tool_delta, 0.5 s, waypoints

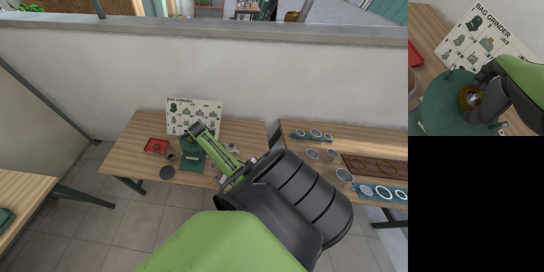R -70 673 490, -2 100 1, -20 -1 98, 48, tips 15 15 124, 24 78 126, 6 79 125, -10 43 56. Base. Head -40 53. Camera 893, 0 80 60, 100 0 0

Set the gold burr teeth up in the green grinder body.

R501500506500500500485t501512498i499493499m500494498r500499501 B500500500 E501500
